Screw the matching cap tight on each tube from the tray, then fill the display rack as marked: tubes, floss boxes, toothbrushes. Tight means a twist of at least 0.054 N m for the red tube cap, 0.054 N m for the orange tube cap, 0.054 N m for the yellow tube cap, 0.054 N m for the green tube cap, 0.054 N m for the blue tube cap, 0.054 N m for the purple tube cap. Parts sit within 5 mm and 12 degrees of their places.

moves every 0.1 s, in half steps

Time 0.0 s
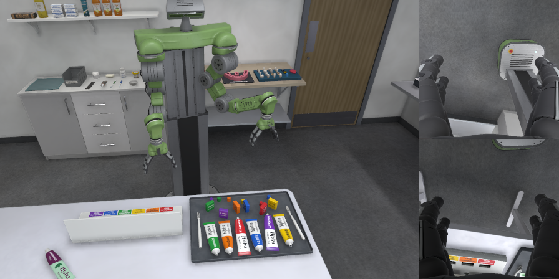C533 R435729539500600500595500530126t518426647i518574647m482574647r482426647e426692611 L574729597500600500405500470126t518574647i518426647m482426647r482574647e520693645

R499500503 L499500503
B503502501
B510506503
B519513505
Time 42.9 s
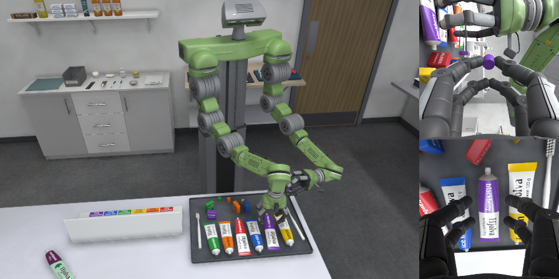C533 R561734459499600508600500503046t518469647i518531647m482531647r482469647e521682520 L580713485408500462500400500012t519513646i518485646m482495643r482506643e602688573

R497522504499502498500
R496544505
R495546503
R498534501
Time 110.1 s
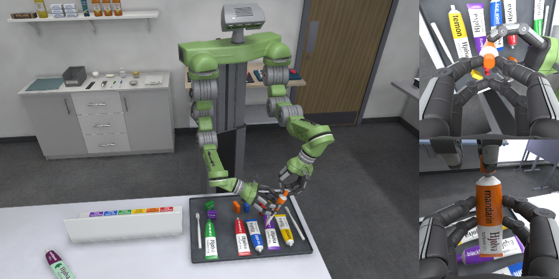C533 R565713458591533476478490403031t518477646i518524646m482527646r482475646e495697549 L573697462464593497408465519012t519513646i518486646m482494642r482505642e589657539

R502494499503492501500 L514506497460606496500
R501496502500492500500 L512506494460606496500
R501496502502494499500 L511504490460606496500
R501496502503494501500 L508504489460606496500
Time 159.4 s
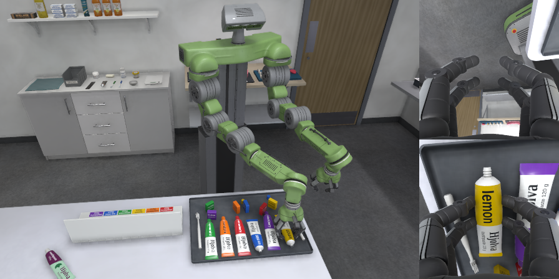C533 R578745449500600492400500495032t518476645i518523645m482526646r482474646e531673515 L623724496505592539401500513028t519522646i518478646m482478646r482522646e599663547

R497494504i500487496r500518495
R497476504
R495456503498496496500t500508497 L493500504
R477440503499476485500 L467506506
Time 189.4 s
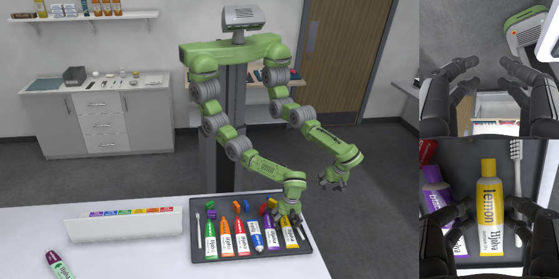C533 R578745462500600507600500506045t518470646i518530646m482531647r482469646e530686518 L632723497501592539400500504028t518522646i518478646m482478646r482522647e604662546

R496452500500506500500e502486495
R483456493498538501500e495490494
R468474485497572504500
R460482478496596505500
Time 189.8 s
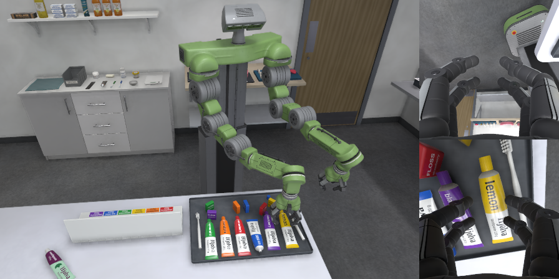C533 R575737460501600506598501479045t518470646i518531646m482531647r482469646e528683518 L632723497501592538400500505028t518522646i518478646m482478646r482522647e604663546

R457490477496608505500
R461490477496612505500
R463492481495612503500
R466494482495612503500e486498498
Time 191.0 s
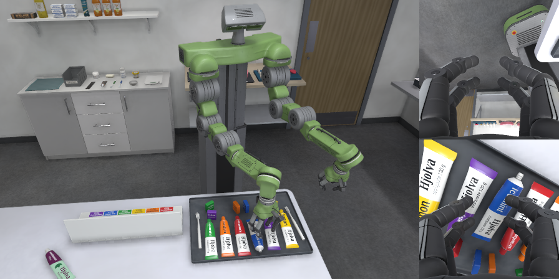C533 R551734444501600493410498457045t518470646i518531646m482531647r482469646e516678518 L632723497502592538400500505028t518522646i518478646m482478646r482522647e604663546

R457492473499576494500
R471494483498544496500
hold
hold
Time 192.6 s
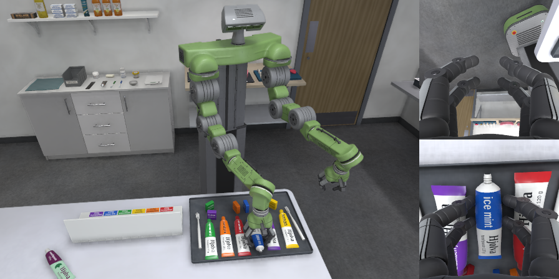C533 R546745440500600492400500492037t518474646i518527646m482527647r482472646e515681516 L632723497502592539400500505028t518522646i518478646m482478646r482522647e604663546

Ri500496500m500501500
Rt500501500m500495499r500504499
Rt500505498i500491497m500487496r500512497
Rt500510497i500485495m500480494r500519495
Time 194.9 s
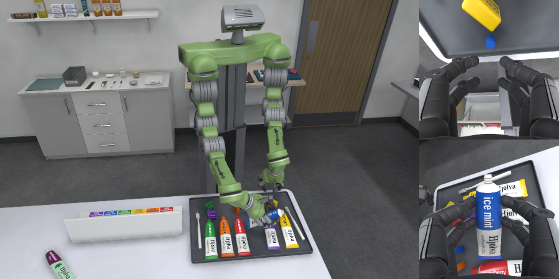C533 R560719451570568524506528404029t518477646i518522646m482525646r482473646e502681512 L568732506502592539400501504028t518522646i518478646m482478646r482522647e576669559

R527464522467458445500
R525468523472468454500
R515478517484482472500
R506490508495492489500
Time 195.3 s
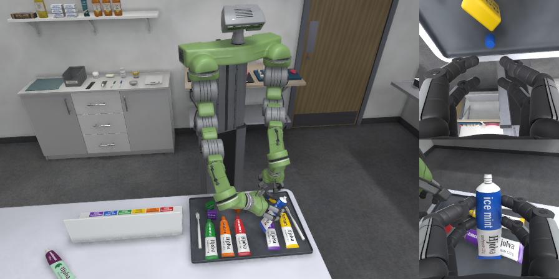C533 R565712455582548531534502406029t518477646i518522646m482525646r482473646e501684512 L568732506502592539400500504028t518522646i518478646m482478646r482522647e576669559

hold
hold
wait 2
L501498502
R503498505 L501500502
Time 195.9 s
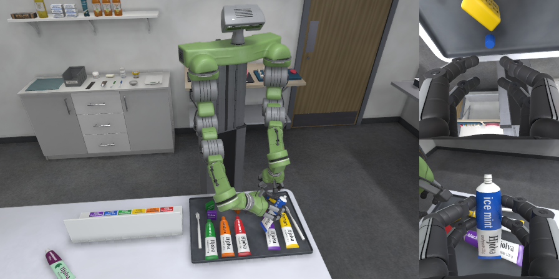C533 R565712455582548532535502406029t518477646i518522646m482525646r482473646e501683511 L568732506502592539400500504028t518522646i518478646m482478646r482522647e576669559

L501500502
hold
R501498502
hold
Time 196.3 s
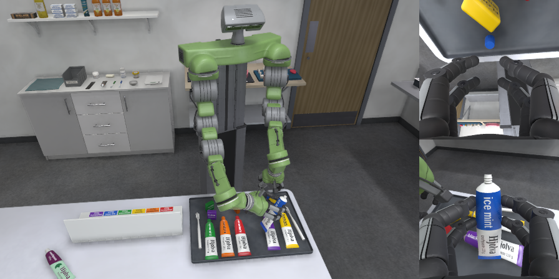C533 R565712455582548532535502406029t518477646i518522646m482525646r482473646e501683511 L568732506502592539400500504028t518522646i518478646m482478646r482522647e576669558

L502510504
L499532503498502501500
L499544503
L500540504
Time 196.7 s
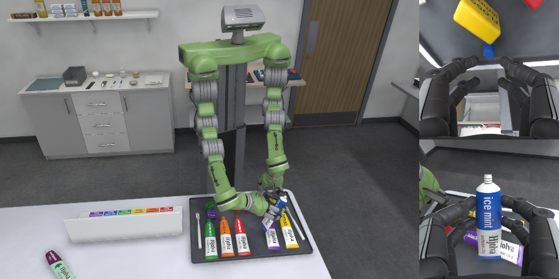C533 R565712455582548532535502406029t518477646i518522646m482525646r482473646e501683511 L568739506502592539400500505028t518522646i518478646m482478646r482522647e576673558

L502528504
L502520504
L502512504t500495500i500505500m500505500r500495500
L499506503t500490500i500510500
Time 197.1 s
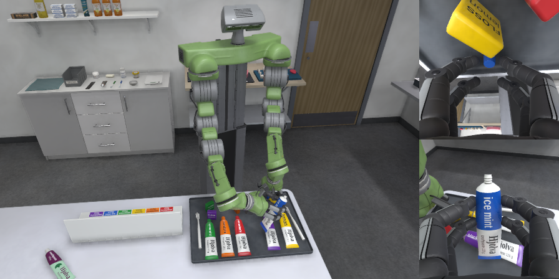C533 R565712455582548532535502406029t518477646i518522646m482525646r482473646e501683511 L568743506502592539400500505024t518520646i518479646m482480647r482520647e576676558

Lt500496500r500495500
Lt500495500i500504500m500505500r500495500
Lt500501500i500499500m500505500r500495500
L502500504t500496499i500505499m500504499r500496499
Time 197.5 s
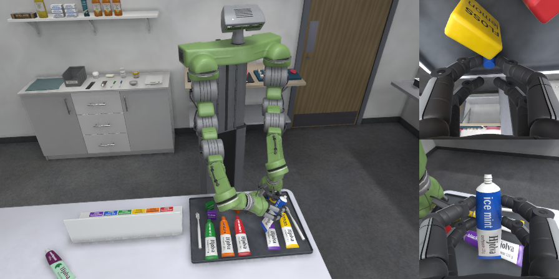C533 R565712455582548532535502406029t518477646i518522646m482525646r482473646e501683511 L567743506502592539400500505016t518516647i518483647m482486647r482514647e576677558

Lt500490496i500516494m500512495r500488495e502512495
Lt500484493i500525489m500520490r500480490
Lt500482492i500526487m500520489r500479489
Lt500481492i500527487m500516492
Li500526487
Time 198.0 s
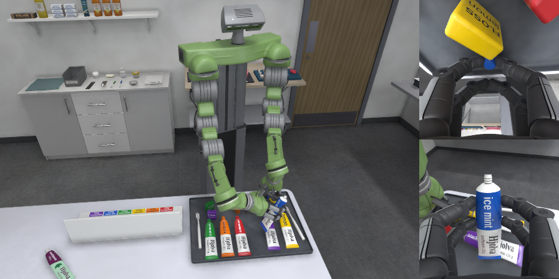C533 R565712455582548532535502406029t518477646i518522646m482525646r482473646e501683511 L568744506502592539400500505012t518514646i518487646m482495642r482505643e576678558

hold
L500496504m500514493
L502494508t500483492i500525488m500513493r500486493
L503494510i500524489m500512494r500487494
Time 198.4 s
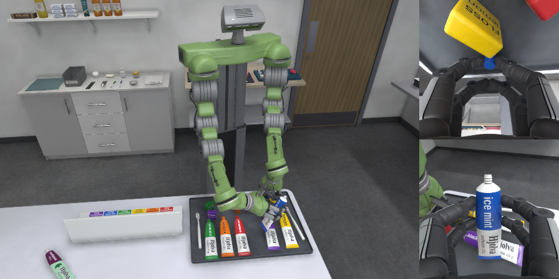C533 R565712455582548532535502406029t518477646i518522646m482525646r482473646e501683511 L567743507502592539400500505011t518514646i518487646m482495643r482505643e576677559

L504496512t500484493i500523490r500488495
L502498513i500522490m500511495
L501500511t500485493r500489494
L502502508t500492497i500512495m500505497r500494497
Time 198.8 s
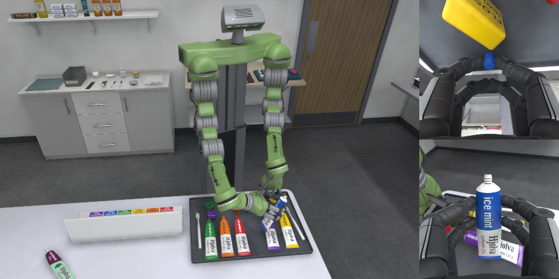C533 R565712455582548532535502406029t518477646i518522646m482525646r482473646e501683511 L568743508502592539400500505012t518514646i518486647m482494643r482506643e576677561

Lt500499500i500501500m500501500r500500499
L502502504t500501500i500499500m500499500r500501500
L501500502t500501500i500499500m500499500r500502500
Lt500502500i500499500m500498500r500502500
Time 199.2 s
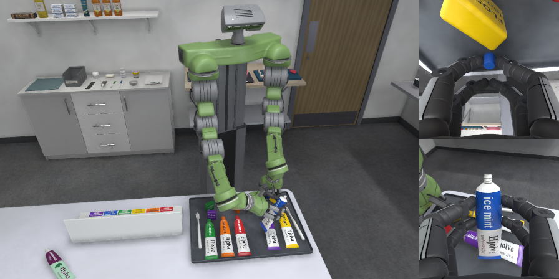C533 R565712455582548532535502406029t518477646i518522646m482525646r482473646e501683511 L568743508502592539400500505016t518516647i518484647m482493643r482508643e576678561

Lt500503500i500498500m500498500r500502500
Lt500505499i500495499m500492501r500508501
L501500506493498499500t500503499m500490502r500509502
L500502509479492499500t500502500i500497500m500491503r500509503
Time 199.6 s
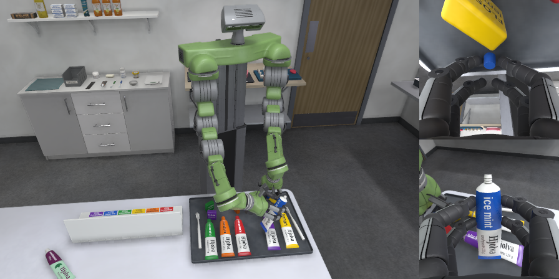C533 R565712455582548532535502406029t518477646i518522646m482525646r482473646e501683511 L568744509502593537400500504024t518520646i518481646m482487644r482514644e576678562

L499504512466488499500m500494502r500506502e508524572
L499504512462486500500m500496501
L499504512462486500500r500502501
L500504509466488499500
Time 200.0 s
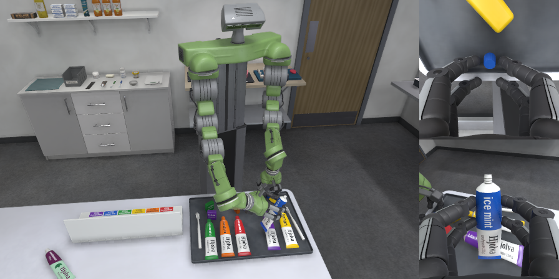C533 R565712455582548532535502407029t518477646i518522646m482525646r482473646e501683511 L568745510500599511400500494025t518521647i518479647m482481646r482519646e578685579

L500502504475492499500
Rt500511496i500487496m500483495r500518494 L499502503488496499500
hold
hold
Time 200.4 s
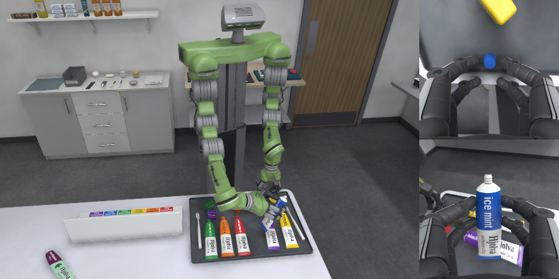C533 R565712455582548532535502406029t518477646i518522646m482525646r482474646e501683511 L567745510500600500400500491025t518521647i518479647m482480646r482520647e579688586

L501498502
Lt500494500i500505500m500504501r500494500
L501496502
Lt500494500i500506500r500494500
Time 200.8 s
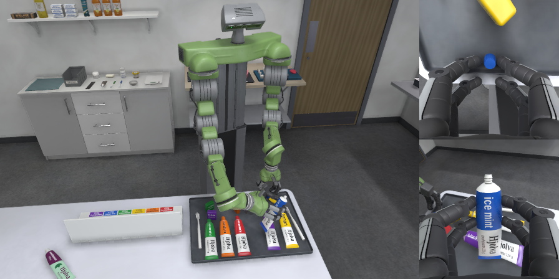C533 R565712455582548532535502406029t518477646i518523646m482525646r482474646e501683511 L567745510500600500400500491018t518517647i518482647m482482647r482517647e579688586

Lt500496500i500505500m500505500r500496500
Lt500493497i500510496m500510496r500491496
Lt500487494i500519491m500518491r500482491
Lt500484493i500523489m500520490r500480490
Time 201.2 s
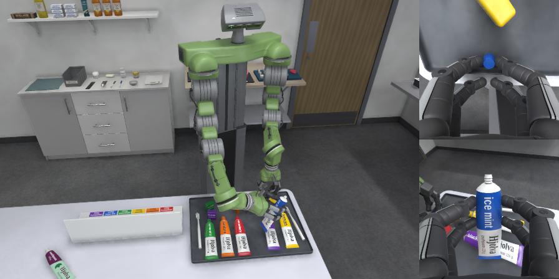C533 R565712455582548532535502406029t518477646i518523646m482525646r482474646e501683511 L567745509500600500400500491013t518514646i518485646m482492644r482507644e579688586

L499486503t500486494i500521491m500513494r500487494
L499460503t500484493i500522490m500513494r500487494e500496496
L501438488500496500500e498490479
L506426459500490500500t500485493m500512494e496474448
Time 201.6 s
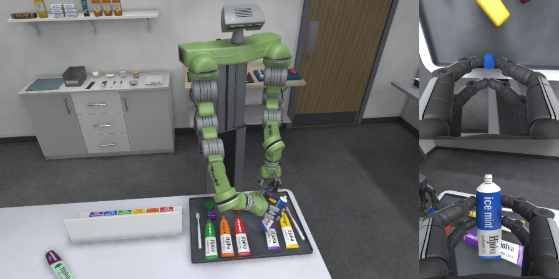C533 R565712455582548532535502406029t518477646i518523646m482525646r482474646e501683511 L567738508500600500401500490012t518514646i518486646m482494643r482505643e579686584

R499498503497506499500 L511420429498484505500t500486493i500521490r500488494
R500500504491518496500 L515416411494476519500
R499502507484530495500 L519412405491472534500t500486494i500520491m500511495r500489495
R497498513478540491500 L521408406488470547500t500485493i500522490m500512494r500488493
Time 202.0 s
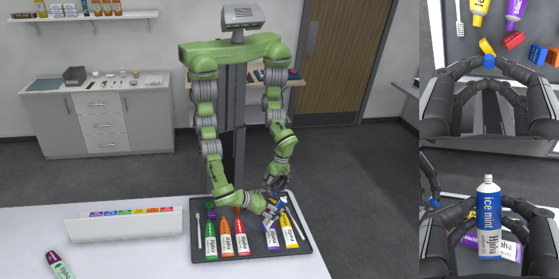C533 R565712454586548518523495403029t518477646i518523646m482525646r482474646e500689520 L570720490487599496404486474012t518514646i518486646m482494643r482505643e581675568

R498496514475546490500 L521406410488470551500t500484493i500523489m500514493r500486493
R500498513475548490500 L521404413491472548500
R501498511475546490500 L518408417496476536500
R500500509478542491500 L513420428500480518500e524444438
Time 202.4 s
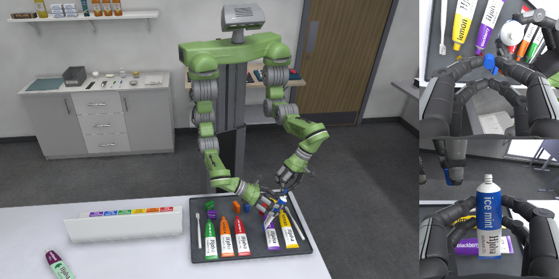C533 R565712456588542479489476403029t518477646i518523646m482525646r482474646e496701543 L573700470458590486421456457012t518513646i518486646m482494643r482505643e589662554

R498498505485530492500 L505444448501486506500e511460452
R497498504493514495500 L496476471501492502500
R499498503496504497500 L491498487
R502498504 L492512497
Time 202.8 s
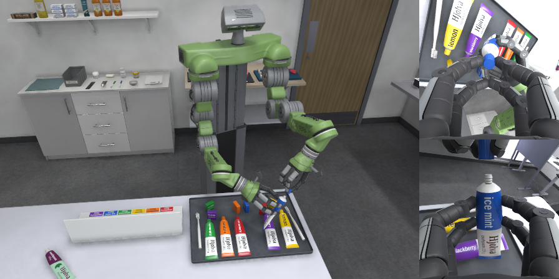C533 R564712455586537464475470408029t518477646i518523646m482525646r482474646e495705552 L573693462456589485425455451012t518513646i518486646m482494643r482505643e590656547

L494512501t500485493i500522489m500513493r500487493
hold
hold
hold
Lt500484493i500523489m500514493r500486493
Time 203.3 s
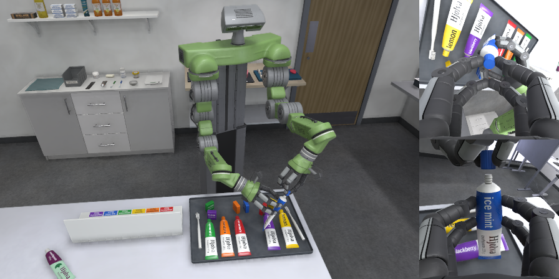C533 R565712456586537464475470408029t518477646i518523646m482525646r482474646e495705552 L572695462456588484425454452012t518514646i518486646m482494643r482505643e590657547

hold
L499498503r500486492
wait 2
L497506504r500487493
L495510503
L492512502
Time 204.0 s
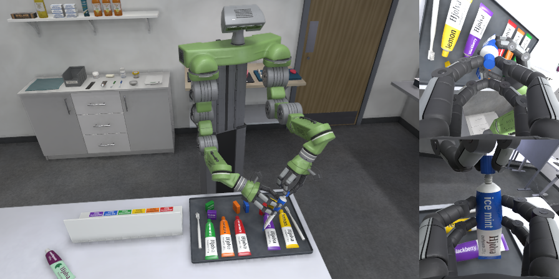C533 R565712456586537464475470408029t518477646i518523646m482525646r482474646e495705552 L571696462456588484425454452012t518514646i518486646m482494643r482505643e590658547

L494508501498500501500
L496506502
L499502503498502501500
L500504504492516497500
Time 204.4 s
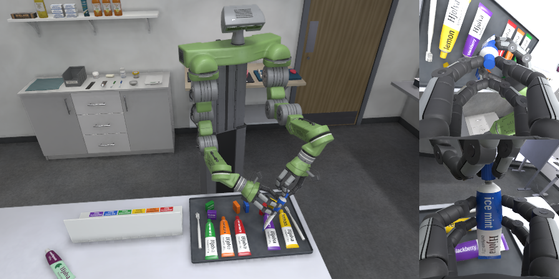C533 R564712456586537464475470408029t518477645i518523646m482525646r482474646e495705552 L570698461456588484425454452012t518514646i518486646m482494643r482505643e589659547

R501496502500498500500 L503504505483534493500i500522490m500513494
R501496502503496501500 L507506505472556490500
R501496502503494501500 L510506506464574487500
R501496502503494501500 L513508504456588484500
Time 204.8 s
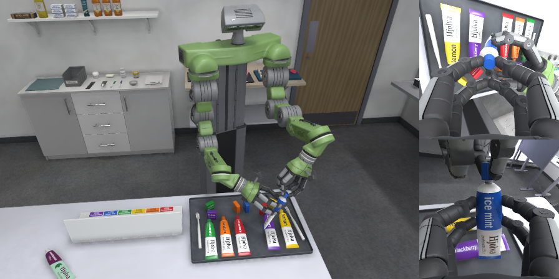C533 R565712456587537467477471407029t518477645i518523646m482525646r482474646e496704551 L572699462456588484411454493012t518513646i518486646m482494643r482504643e590662547

R501496502503494501500 L514510502452598484500
R501496502503494501500 L514508497451600483500
R501496502503494501500 L513506495450602481500
R501498502504492503500 L512506492450602481500
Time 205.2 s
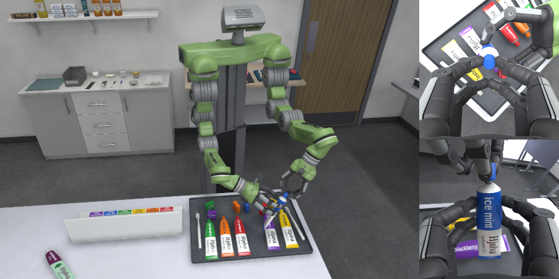C533 R565712456588539472481473405029t518477645i518523646m482525646r482474646e496703548 L575700461455588484430476567012t518513646i518486646m482494643r482504643e592666545

R501496502504492503500 L508504489450602481500
R500496500503494501500 L507502487450602481500
R499496503503494501500 L504500487451600483500
R499496503503494501500 L500498487451600483500
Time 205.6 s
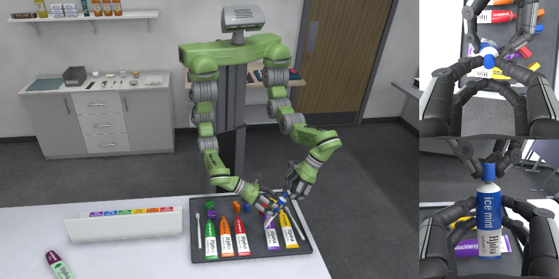C533 R564712455589540477487475404029t518477645i518523646m482525646r482474646e496702545 L576701458455588485495514599012t518514646i518486646m482494643r482504643e593668540

R501496502503494501500 L498496487450600481500
R501498502503492501500 L495496489448602482500
R501496502503492501500 L491494491449600484500
R499496503503494501500 L487492493450600481500
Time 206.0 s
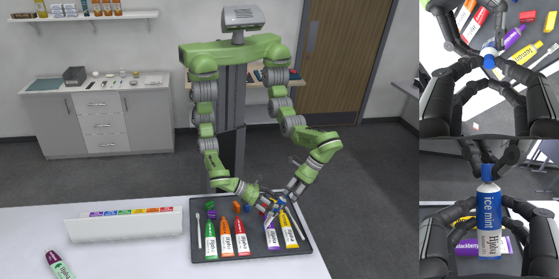C533 R565712455589541483492478403029t518477645i518523646m482525646r482474646e497701541 L575700454455588485563543564012t518513646i518486646m482494643r482504643e593669537

R499496503503494501500 L487492496450600481500
R501496502503494501500 L486492498448600482500
R501498502504492503500 L486492503448600482500
R501498502504492503500 L486492507450600481500
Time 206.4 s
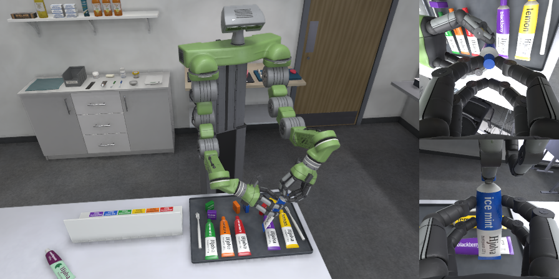C533 R565712455590543488497480402029t518477645i518523646m482525646r482474646e497700538 L573698453456588485590542487012t518513646i518486646m482494643r482504643e591670535

R501496502503494501500 L485494510450600481500
R501498502503494501500 L486496512451600483500
R499496503503494501500 L488496515449602484500
R501496502503494501500 L491496518449602484500
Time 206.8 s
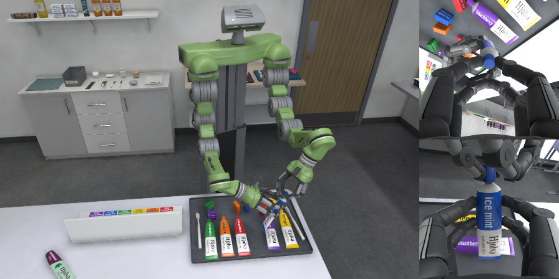C533 R564712455590544494502482402029t518477645i518523646m482525646r482474646e497698535 L569697455456589485555513418012t518513646i518486646m482494643r482504643e590673535

R501498502503492501500 L494498519451600483500
R502498504503492501500 L497500520450600481500
R501498502503494501500 L499502521448600482500
R501498502503494501500 L504504521451600483500
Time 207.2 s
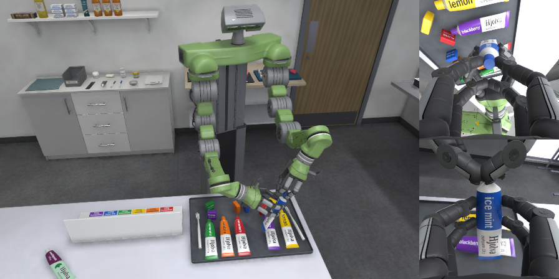C533 R564712455590544499507485401029t518477645i518523646m482525646r482474646e497697531 L569697458457589484484475405012t518513646i518486646m482494643r482504643e589678537

R501496502504494503500 L506504520451598483500
R501498502504494503500 L508504516456588484500
R502498504503494501500 L509504513464574487500
L507502510473556491500
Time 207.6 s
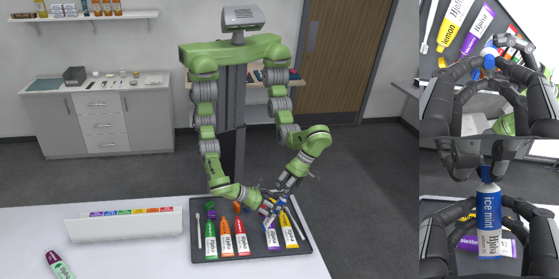C533 R565712455589545504511487401029t518477645i518523646m482525646r482474646e498695528 L570698461456588483429455446012t518514646i518486646m482494643r482504643e590681538

R499498503500498500500 L504502507481538494500
L503500505
L500498504497506499500
hold
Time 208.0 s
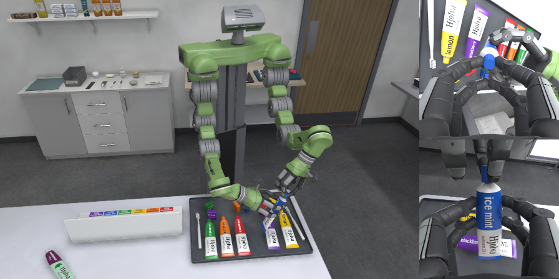C533 R564712455589545505512487402029t518477645i518523646m482525646r482474646e498695528 L570699462456588484420453463012t518514646i518486646m482494643r482504643e590682539

hold
Lt500489495i500516493m500510495r500491495
L502498504503498501500t500496498i500506498m500503498r500497498
L500498504503496501500t500501500i500499500m500499500r500501500
L500498504503494501500t500501500i500499500r500501500
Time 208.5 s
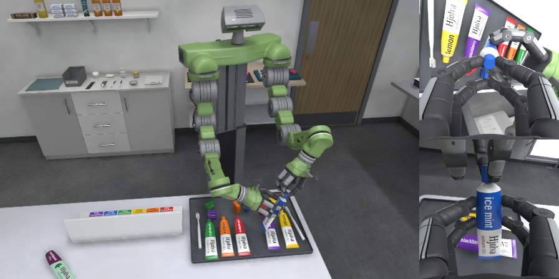C533 R564712455589545505512487402029t518477645i518523646m482525646r482474646e498695528 L570699462456588484420453462014t518515646i518485646m482493643r482506643e590681538

L499498503506484504500t500502500i500498500m500498500r500501500
L496496502514470506500t500502500i500498500m500498500r500502500
L495494498525448510500t500505500i500495500m500493501r500507501
L493492495535430511500t500505500m500491502r500511502
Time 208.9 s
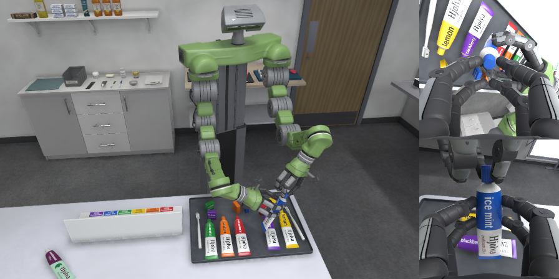C533 R564712455589545505512487402029t518477645i518523646m482525646r482474646e498695528 L570698461456588484434456440020t518518646i518482646m482490643r482508643e590681538

L494492492543416514500t500503500i500497500m500491502r500511502
L495492491547406516500m500493502r500508502
L499492489548402518500
R502498504 L501494488548402518500r500503501
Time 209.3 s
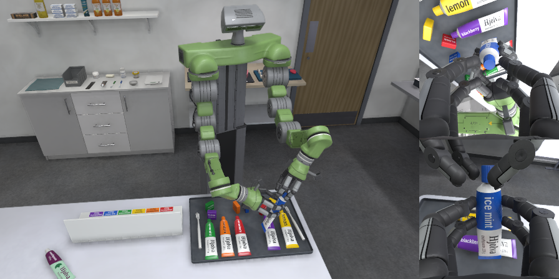C533 R564712455589545505512487402029t518477645i518523646m482525646r482474646e498695528 L568697458456588484493479402026t518521646i518479646m482481646r482519646e589676537

L504496487549402517500
L507498487549402517500
L511500490548402516500
L512502494549400517500e506484495
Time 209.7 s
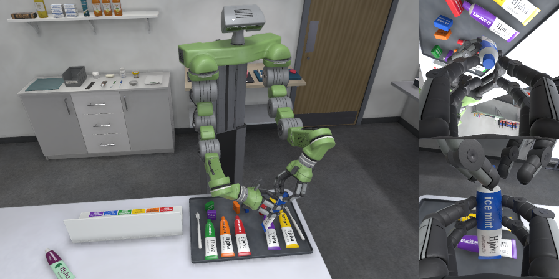C533 R565712455589545505512487402029t518477645i518523646m482525646r482474646e498695528 L570697455456589485561517423026t518521646i518479646m482480646r482520646e590671536

Rt500510497i500485495m500482495 L513502495548402518500e508488494
L516504496548402518500
L516504501549402517500
L516506505549402517500
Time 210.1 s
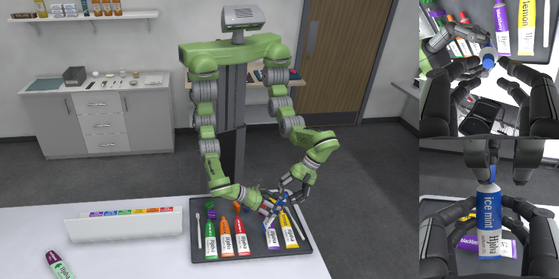C533 R565712455589545505512487402029t518477645i518523646m482525646r482474646e498694528 L573698453456588485590544493026t518521646i518479646m482480646r482521646e591668535

L515506508548402516500
L514508511549402517500
L512504514549402517500
L511504517549402517500
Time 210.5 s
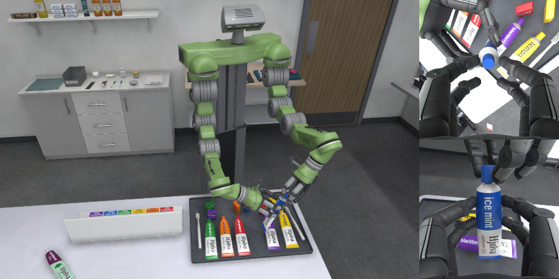C533 R564712455589545505512487402029t518477645i518523646m482525646r482474646e498694528 L575700455455588485560542568026t518521646i518479646m482480646r482521646e592665538

L507504519549402517500e503498514
L504504521549400517500
L499502521549402517500
L497500520548402518500
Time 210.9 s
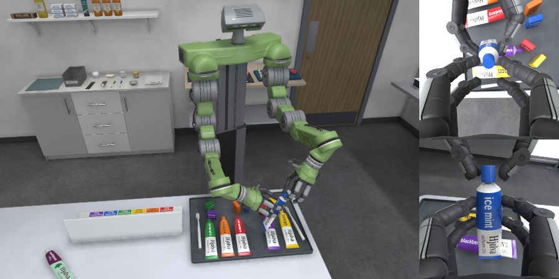C533 R565712455589545505512487402029t518477645i518523646m482525646r482474646e498694528 L576701458455588485492513599026t518521646i518479646m482480646r482521646e593664542

L494498519549402517500
L491496518549402517500
L490494516549402517500e495490512
L488494515549402517500e495500507
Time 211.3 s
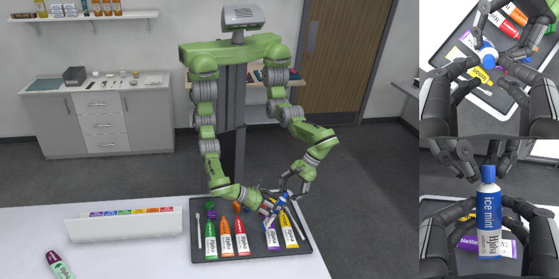C533 R565712455589545505512487402029t518477645i518523646m482525646r482474646e498694528 L575701461455588484429475566026t518521646i518479646m482480646r482521646e591661546

L488494511549402517500e493502504
L486492507548404518500e494500501
Re501500497 L487492505544414516500e495494498
Re501502497 L489492501536426513500t500498500i500502500m500501500r500498500e495488498
